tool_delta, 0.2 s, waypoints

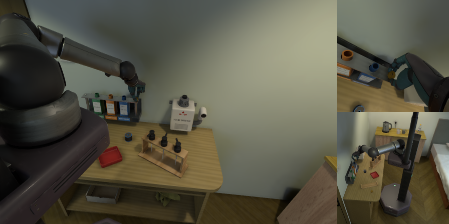R -146 473 831, 1 100 7, 19 -7 98, 17, tips 4 29 123, 25 56 124, 6 65 125, -10 43 56, -22 42 51. Base. Camera 676, 4 55 83, 100 -8 0

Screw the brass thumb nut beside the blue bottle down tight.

R495501499500499501522t509490501i500518501m500509499r500497503l501497503 B500500499
